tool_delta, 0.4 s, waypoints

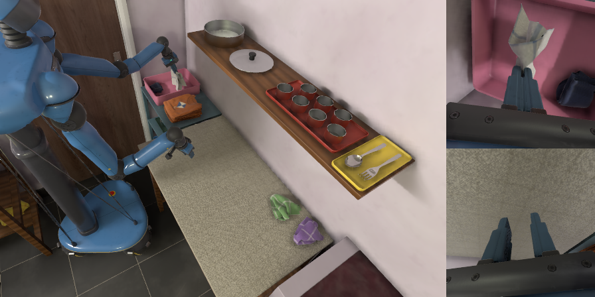R -105 1049 882, 23 93 30, -84 4 54, 30. L -256 981 1557, 26 95 16, -80 31 -52, 3. Base. Camera 1147, 5 75 66, 100 -7 0

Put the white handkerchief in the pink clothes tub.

L483445527528500500497 B500500500
